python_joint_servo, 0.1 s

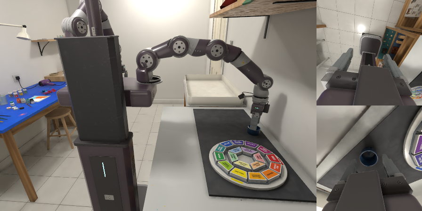R joints 91 69 16 46 0 50 28, 46 -727 883, 0 1 -100, -87 49 1, 75. L joints -22 13 24 118 0 25 22, 343 71 1023, 0 0 -100, 0 -100 0, 94. Torso joints 794. Base. Camera -817 -339 1342, 92 11 -38, 11 -99 -4
right.servo_j([1.596, 1.197, 0.272, 0.804, -0.003, 0.874, 0.491])
right.gripper.move(0.075)
left.servo_j([-0.389, 0.229, 0.424, 2.054, 0.004, 0.434, 0.385])
left.gripper.move(0.094)
torso.move(0.794)
base.move(0.000, 0.000, 0.000)

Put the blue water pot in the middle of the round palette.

right.servo_j([1.600, 1.236, 0.269, 0.781, 0.002, 0.859, 0.484])
